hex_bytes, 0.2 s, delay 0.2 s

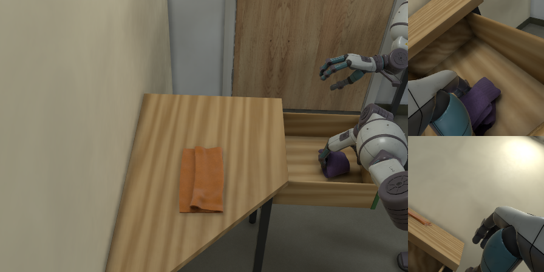R 464 1140 1429, -76 64 -7, -64 -76 -5, 50, tips 21 23 153, 30 94 155, 6 93 154. L 509 1343 1210, 24 97 -4, 96 -25 -16, 95, tips 22 0 153, 30 -115 154, 5 -115 155. Base. Camera 2010, 0 71 71, 100 0 0

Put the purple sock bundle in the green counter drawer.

82E88C88A8BB7F97E39318008008008008008008008008007FB81E748800800800367800800800800800800800800800800800800
